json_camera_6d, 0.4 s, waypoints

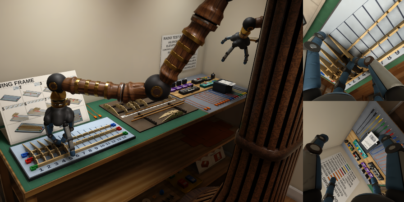R 587 -349 1844, -6 44 90, -77 55 -32, 195, tips 0 -110 179, 109 0 179, 0 109 179, -109 0 179. L -415 181 1184, -9 91 41, 74 -21 63, 0, tips 0 8 177, 116 0 177, 0 -9 178, -116 0 177. Base. Camera 1483, 5 -91 -40
{"right": {"position": [0.587, -0.349, 1.844], "rotation": [0.632, 0.711, -0.308, -0.773, 0.549, -0.320], "gripper": 0.195, "thumb": [0.000, -0.110, 0.179], "index": [0.109, 0.000, 0.179], "middle": [0.000, 0.109, 0.179], "ring": [-0.109, 0.000, 0.179]}, "left": {"position": [-0.415, 0.181, 1.184], "rotation": [-0.663, -0.365, 0.653, 0.743, -0.215, 0.634], "gripper": 0.000, "thumb": [0.000, 0.008, 0.177], "index": [0.116, 0.000, 0.177], "middle": [0.000, -0.009, 0.178], "ring": [-0.116, 0.000, 0.177]}, "base": [0.000, 0.000, 0.000]}

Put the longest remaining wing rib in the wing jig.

{"right": {"position": [0.587, -0.349, 1.844], "rotation": [0.632, 0.711, -0.308, -0.773, 0.548, -0.320], "gripper": 0.195, "thumb": [0.000, -0.110, 0.179], "index": [0.109, 0.000, 0.179], "middle": [0.000, 0.109, 0.179], "ring": [-0.109, 0.000, 0.179]}, "left": {"position": [-0.416, 0.186, 1.185], "rotation": [-0.663, -0.365, 0.653, 0.743, -0.215, 0.634], "gripper": 0.000, "thumb": [0.000, -0.021, 0.156], "index": [0.116, 0.000, 0.176], "middle": [0.001, 0.033, 0.140], "ring": [-0.116, 0.000, 0.177]}, "base": [0.000, 0.000, 0.000]}
